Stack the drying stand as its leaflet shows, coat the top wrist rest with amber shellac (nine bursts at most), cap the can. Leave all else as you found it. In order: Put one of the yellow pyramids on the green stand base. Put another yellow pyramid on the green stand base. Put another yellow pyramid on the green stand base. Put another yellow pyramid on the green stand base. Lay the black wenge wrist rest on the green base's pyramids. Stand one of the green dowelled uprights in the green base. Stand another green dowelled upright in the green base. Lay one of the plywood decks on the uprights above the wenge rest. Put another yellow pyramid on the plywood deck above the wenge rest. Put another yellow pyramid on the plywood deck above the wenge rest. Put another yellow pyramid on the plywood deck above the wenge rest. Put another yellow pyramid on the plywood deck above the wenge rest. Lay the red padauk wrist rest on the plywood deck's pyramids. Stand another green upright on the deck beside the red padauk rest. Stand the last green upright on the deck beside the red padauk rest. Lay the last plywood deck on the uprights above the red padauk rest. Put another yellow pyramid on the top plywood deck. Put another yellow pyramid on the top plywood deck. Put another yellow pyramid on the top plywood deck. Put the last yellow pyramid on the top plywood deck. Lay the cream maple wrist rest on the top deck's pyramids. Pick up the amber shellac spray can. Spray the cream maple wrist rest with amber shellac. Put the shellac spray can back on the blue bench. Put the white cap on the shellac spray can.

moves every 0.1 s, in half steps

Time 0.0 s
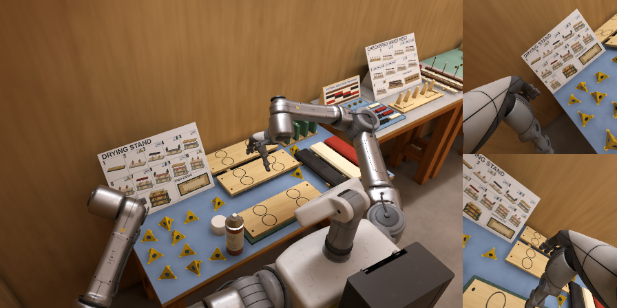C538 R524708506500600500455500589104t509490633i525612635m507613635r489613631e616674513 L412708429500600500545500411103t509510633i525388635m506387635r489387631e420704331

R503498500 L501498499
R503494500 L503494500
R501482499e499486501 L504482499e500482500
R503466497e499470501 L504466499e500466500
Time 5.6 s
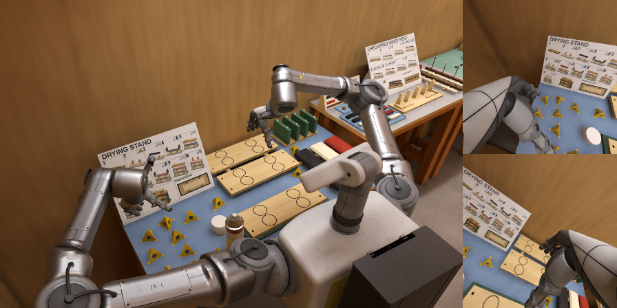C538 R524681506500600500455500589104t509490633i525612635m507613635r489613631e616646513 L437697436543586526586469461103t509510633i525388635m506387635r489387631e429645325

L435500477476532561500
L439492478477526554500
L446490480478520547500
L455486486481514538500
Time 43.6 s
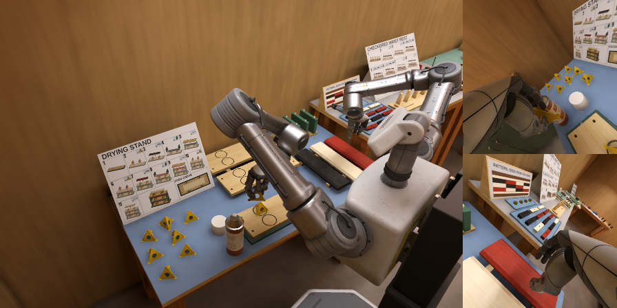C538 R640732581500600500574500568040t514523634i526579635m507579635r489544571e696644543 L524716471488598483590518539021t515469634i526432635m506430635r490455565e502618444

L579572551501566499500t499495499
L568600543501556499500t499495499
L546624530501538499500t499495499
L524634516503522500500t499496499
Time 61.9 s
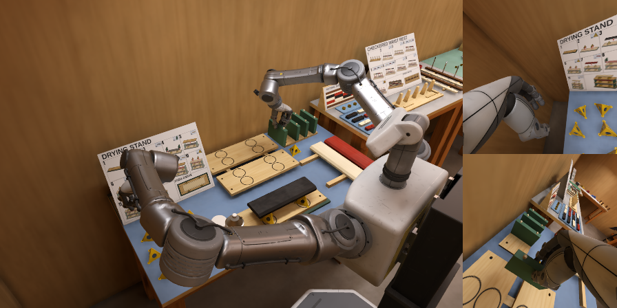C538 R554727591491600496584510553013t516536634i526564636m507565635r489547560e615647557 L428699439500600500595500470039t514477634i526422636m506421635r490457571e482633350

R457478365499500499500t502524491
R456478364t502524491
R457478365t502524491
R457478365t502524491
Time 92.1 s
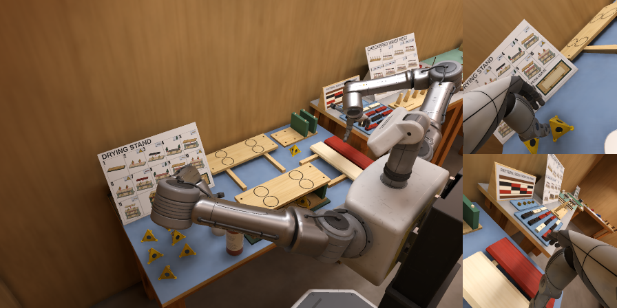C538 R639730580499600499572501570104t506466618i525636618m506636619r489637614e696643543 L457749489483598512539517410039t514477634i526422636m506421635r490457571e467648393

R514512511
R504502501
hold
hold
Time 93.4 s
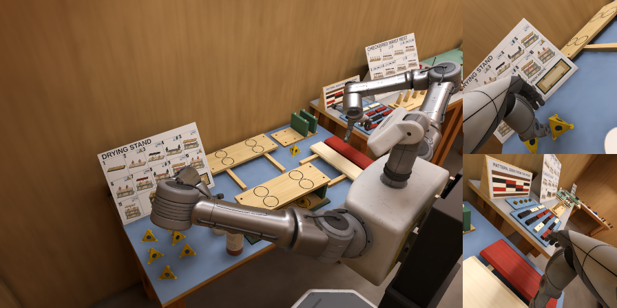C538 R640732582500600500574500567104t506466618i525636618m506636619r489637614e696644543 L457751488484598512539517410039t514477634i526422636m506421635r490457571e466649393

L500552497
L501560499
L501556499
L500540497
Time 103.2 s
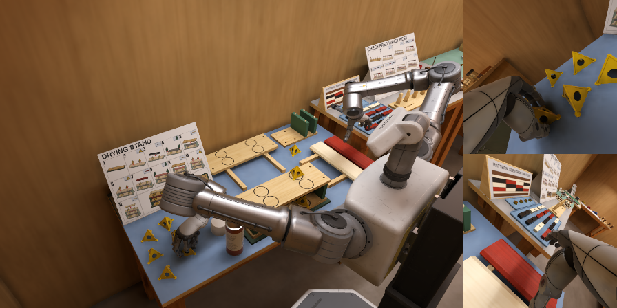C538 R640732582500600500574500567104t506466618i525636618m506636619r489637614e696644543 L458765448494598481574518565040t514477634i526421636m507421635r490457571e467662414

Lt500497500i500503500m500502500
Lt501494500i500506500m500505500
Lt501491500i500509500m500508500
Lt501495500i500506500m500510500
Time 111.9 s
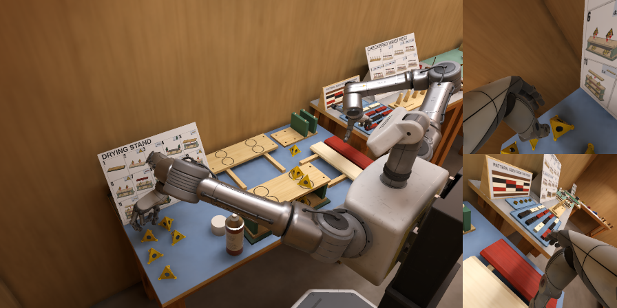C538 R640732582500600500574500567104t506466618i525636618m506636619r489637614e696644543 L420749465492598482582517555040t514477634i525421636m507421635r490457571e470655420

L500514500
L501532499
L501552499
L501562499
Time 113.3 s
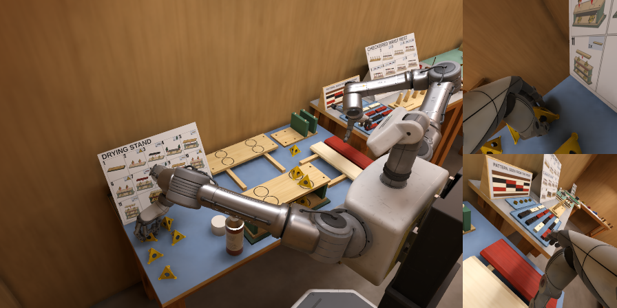C538 R640732582500600500574500567104t506466618i525636618m506636619r489637614e696644543 L420765465492598482582517555029t515472634i525427636m507426635r490457571e470666424

Lt501496500i500506500m500505500
Lt500500499i500502500m501500500
Lt500495499i500503499m500500499r500500499
Li500502499r500500497
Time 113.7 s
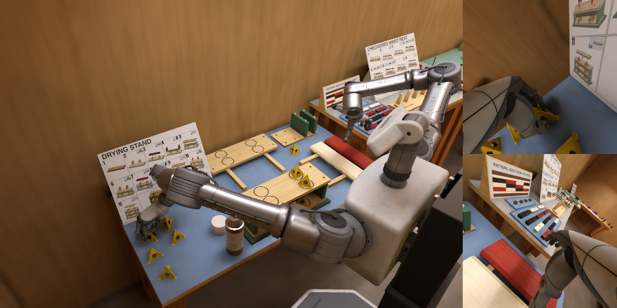C538 R640732582500600500574500567104t506466618i525636618m506636619r489637614e696644543 L420765465492598482582517555024t515470634i526431636m507429635r490457571e470665424

Lm500502499
Li500502499r500500497
L500496497r500499498
L500482497r500499498
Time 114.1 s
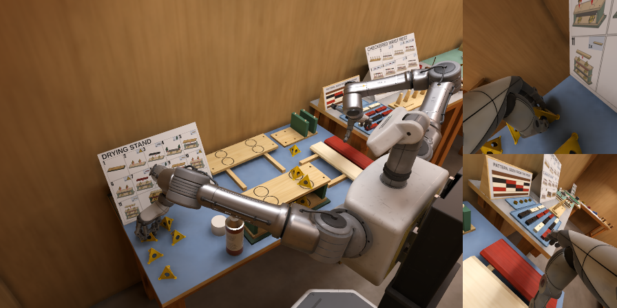C538 R640732582500600500574500567104t506466618i525636618m506636619r489637614e696644543 L420764465492598482582517555022t515469634i526431635m507430635r490456567e470665424

L501460499i499502500
L506430500500502500500
L516408502500506500500
L534392506500514500500
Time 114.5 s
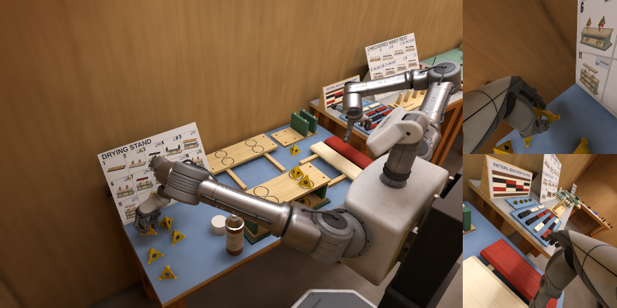C538 R640732582500600500574500567104t506466618i525636618m506636619r489637614e696644543 L421752465491598482583517553022t515469634i526431636m507430635r490456566e470656420

L556388512500522500500
L582400520499534499500t501496499
L603420525499542499500r500500499e523422480
L619448529499550499500i500503499e524434490
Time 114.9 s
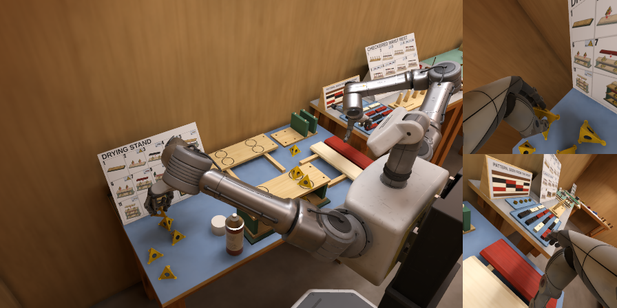C538 R640732582500600500574500567104t506466618i525636618m506636619r489637614e696644543 L437732469487598485593518533022t515469634i526431636m507430635r490456566e473638414

L628468531499554499500
L633484532499556499500
L634490531499556499500
L634494531499556499500
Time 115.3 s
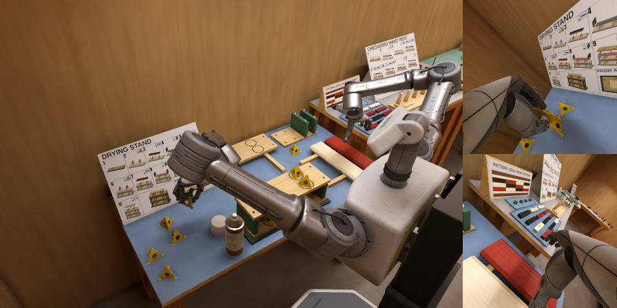C538 R640732582500600500574500567104t506466618i525636618m506636619r489637614e696644543 L463727476481598491598518495022t515469634i526432635m507430635r490456565e478629414

L634494531500556497500
L634494533500556497500e528476540
L633494532500556497500e534476545
L633494532499556499500
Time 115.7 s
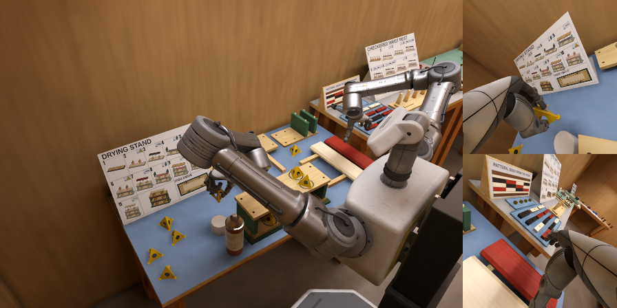C538 R640732582500600500574500567104t506466618i525636618m506636619r489637614e696644543 L490726483479598498589518457022t515469634i526432635m507430635r490456565e484623422

L631496531499556499500
L631500531500556497500
L626504531500554497500
L606512525501546499500
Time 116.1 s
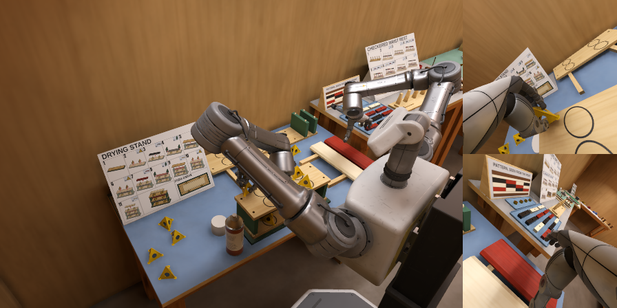C538 R640732582500600500574500567104t506466618i525636618m506636619r489637614e696644543 L517726490480598505566517427022t515469634i526432635m507430635r490456565e492621433

L582520518501534499500e525512551
L545526509500520497500e514518537
L518526502
L503516497
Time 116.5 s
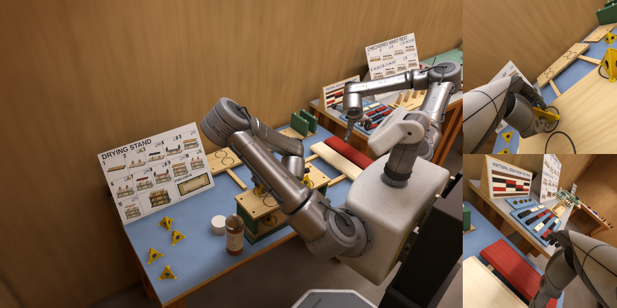C538 R640732582500600500574500567104t506466618i525636618m506636619r489637614e696643543 L528731493482598508553517417022t515469634i526432635m507430635r490456565e495624441

L500506497501500499500
hold
hold
Lt501497499i499501500m500501500
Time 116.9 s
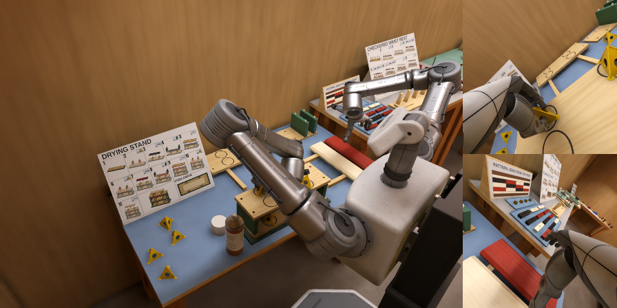C538 R640732582500600500574500567104t506466618i525636618m506636619r489637614e696643543 L528732493482598509553517417022t515469634i526432635m507430635r490456565e495625442

Lt500499500i500501500
Lt500501500i500499500m500499500
hold
Lt500501500i500499500m500499500
Lt500501500i500499500m500498500
Lt499503500i500497500m500496500
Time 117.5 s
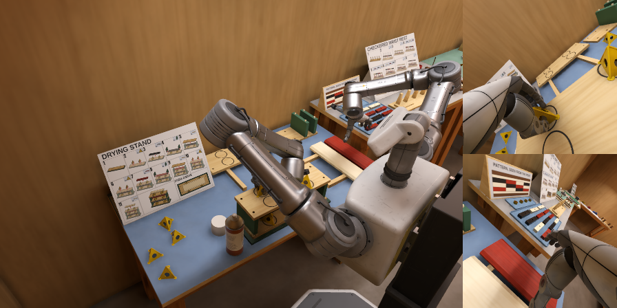C538 R640732582500600500574500567104t506466618i525636618m506636619r489637614e696643543 L528732493482598509553517417025t515471634i526430636m507428635r490456565e495625442

Lt499506500i500490500m500492500r500500502
Li500492500m500494500r500501504
Lm500497500r500501505
hold
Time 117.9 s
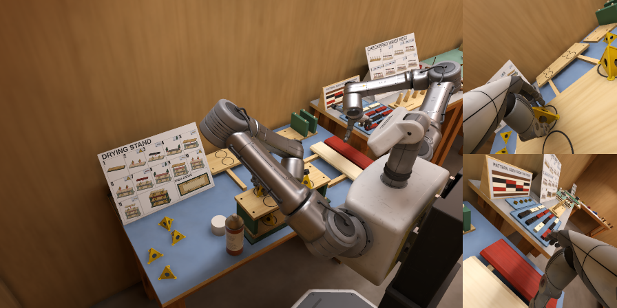C538 R640732582500600500574500567104t506466618i525636618m506636619r489637614e696643543 L528732493482598509553517417038t514476634i526421636m507421635r490457569e495625442

Lt500501500i499500500r500500502
L500494497
L500478497r500500501
L500460497
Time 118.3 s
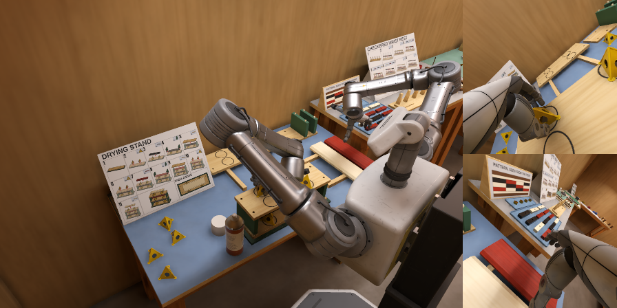C538 R640732582500600500574500567104t506466618i525636618m506636619r489637614e696644543 L528730493482598509553517417039t514477634i525421635m507421635r490457571e495624441

L499444496
L492440491500496500500
L465452470500480500500
L435472446500464500500e482480445
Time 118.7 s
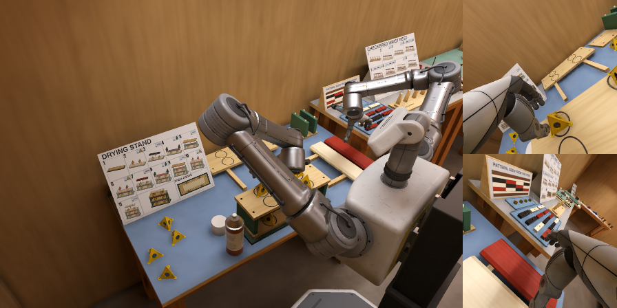C538 R640732582500600500574500567104t506466618i525636618m506636619r489637614e696643543 L525719491482598508557517420039t514477634i525421635m507421635r490457571e495616432

L411490424500452500500e474492442
L402502417500446500500e468504442
L397510413500442500500e462514442
L395512413499440501500e464518440
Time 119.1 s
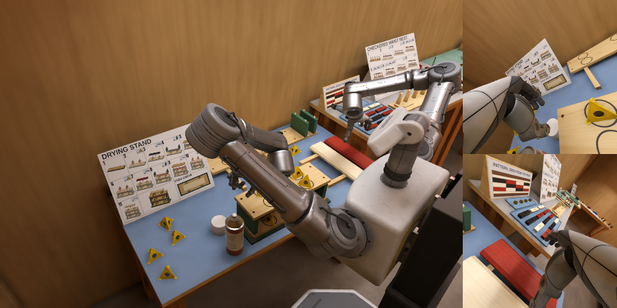C538 R640732582500600500574500567104t506466618i525636618m506636619r489637614e696644543 L506719475481598502582517446039t514477634i525421635m507421635r490457571e488616418

L396512414499442501500e465520439
L396514414499442501500e465524436
L395514413499442501500e468526433
L395516413497442503500e471528433
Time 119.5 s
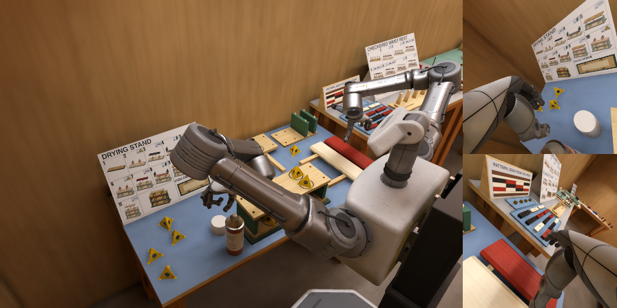C538 R640732582500600500574500567104t506466618i525636618m506636619r489637614e696643543 L485721458482598494597517483039t514477634i525421635m507421635r490457571e480620403

L396516412499442501500e476528433
L396516412499440501500
L395520413499442501500
L396528414499444501500e472556440
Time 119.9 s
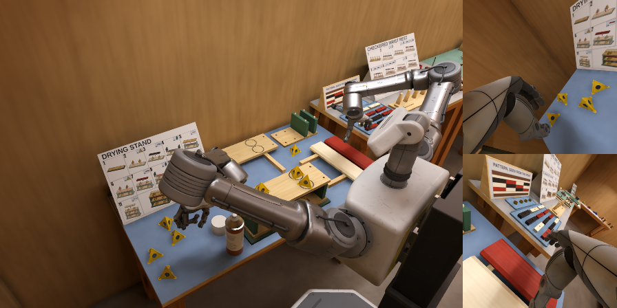C538 R640732582500600500574500567104t506466618i525636618m506636619r489637614e696644543 L463725441487598487596516523039t514477634i525421635m507421635r490457571e476626388

L403546419499446501500e472562455
L410564423499450501500e475558480
L430582440497462503500e475558503
L452588460500474503500e473568510
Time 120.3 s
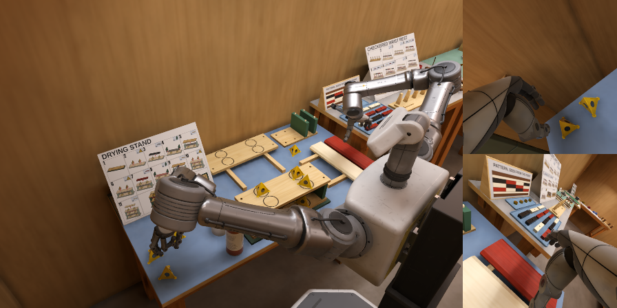C538 R640732582500600500574500567104t506466618i525636618m506636619r489637614e696643543 L446737426492598482583516554039t514477634i525421636m507421635r490457571e470638382

L475576477500486503500e477562511
L489554489
L499528496
hold
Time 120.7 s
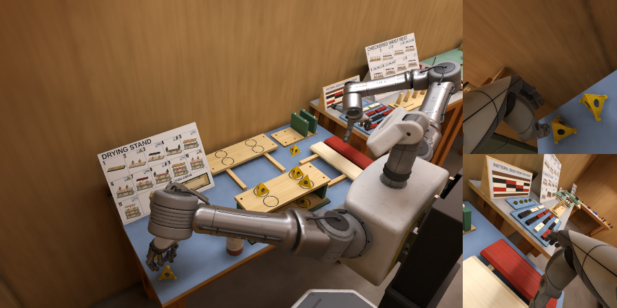C538 R640732582500600500574500567104t506466618i525636618m506636619r489637614e696644543 L442750423493598481579517559039t514477634i525421635m507421635r490457571e467647384

hold
hold
L504506504500506500500
L508516509500510500500
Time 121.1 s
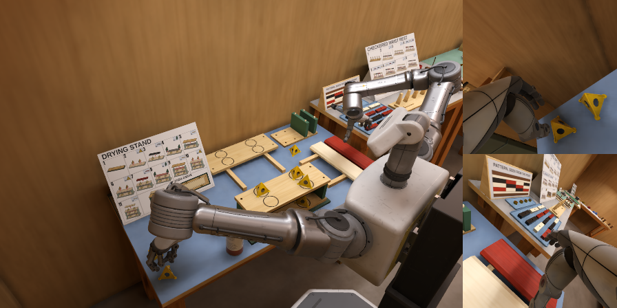C538 R640732582500600500574500567104t506466618i525636618m506636619r489637614e696644543 L442750424492598481580517558039t514477634i525421636m507421635r490457571e467647384

L507544507500510500500
L503566503
L501566499
L501548499
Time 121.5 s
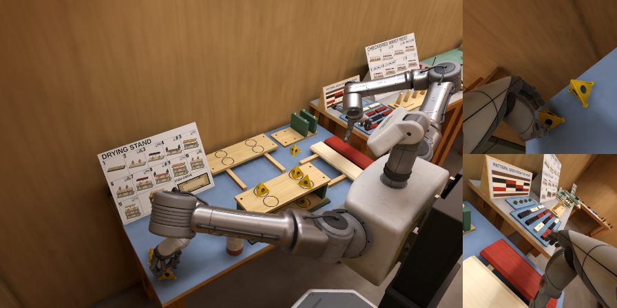C538 R640732582500600500574500567104t506466618i525636618m506636619r489637614e696644543 L443761425492598481582517554039t514477634i525421636m507421635r490457571e465654390

L501524499
hold
hold
hold
Lt501497500i500504500m500503500
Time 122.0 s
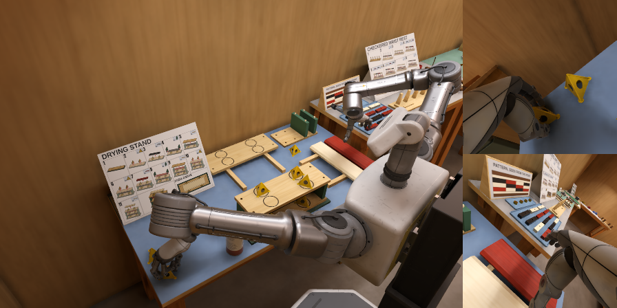C538 R640732582500600500574500567104t506466618i525636618m506636619r489637614e696644543 L443765425491598482582517554039t514477634i525421636m507421635r490457571e465656391

Lt501493500i500507500m500507500
Lt502490500i500510500m500509500
Lt501496500i500505500m500505500
Lt501497500i500505500m500505500
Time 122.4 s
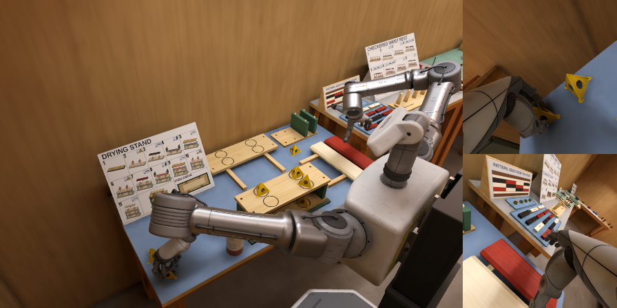C538 R640732582500600500574500567104t506466618i525636618m506636619r489637614e696644543 L443764425491598482582517554024t515470634i525430636m507429635r490457571e465656391

Lt500499499i500502499m500501499
Lt500495499i500503499m500501499r500500498
Lr500500497
Lt500494499m500502500r500500497
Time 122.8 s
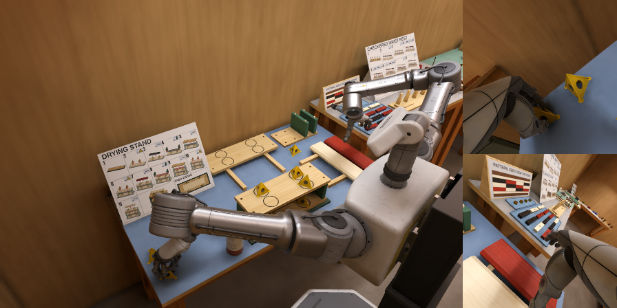C538 R640732582500600500574500567104t506466618i525636618m506636619r489637614e696644543 L443764425491598482582517554023t515469634i526431635m507430635r490457569e465656391

Lt500495499r500500497
L500488497t500496499r500500497
L500470497t500496499r500499498
L501442499t500496499r500499498
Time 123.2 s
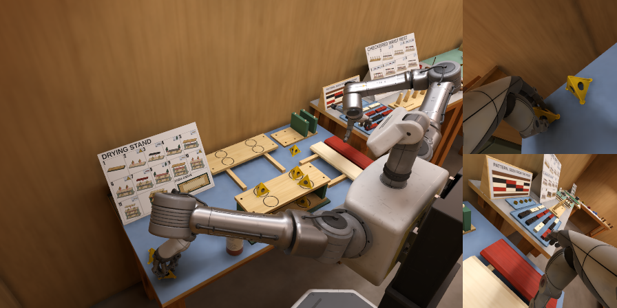C538 R640732582500600500574500567104t506466618i525636618m506636619r489637614e696644543 L443762425491598482582517554022t515469634i526431635m507430635r490456566e465654389

L501412499
L503386500e520434461
L508368503e526430458
L523364511500502500500e529432463
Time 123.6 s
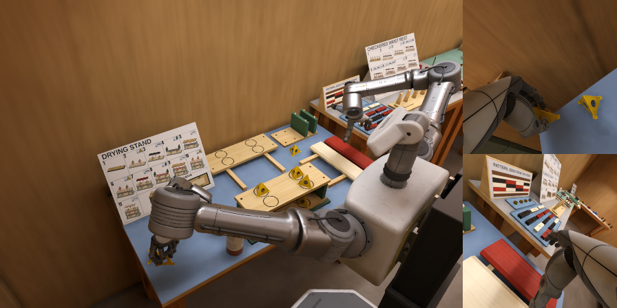C538 R640732582500600500574500567104t506466618i525636618m506636619r489637614e696644543 L444740425491598482582517554022t515469634i526431635m507430635r490456565e469642381

L539370523500506500500
L563384539499512499500
L587406551499514499500
L607434563497516500500
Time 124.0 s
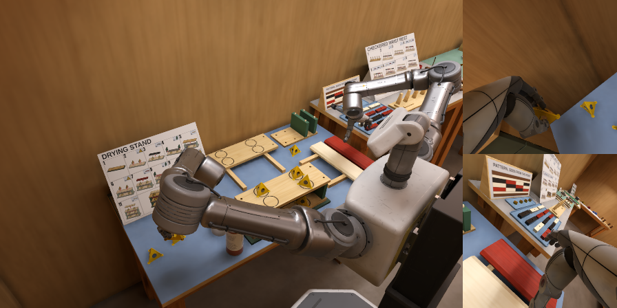C538 R640732581500600500574500567104t506466618i525636618m506636619r489637614e696644543 L456717432490598484586517548022t515469634i526431635m507430635r490456565e474630378

L616460569497518500500e514462588
L623478573499520499500e516466605
L624488574500522497500e523470618
L625492573500522497500e542460630
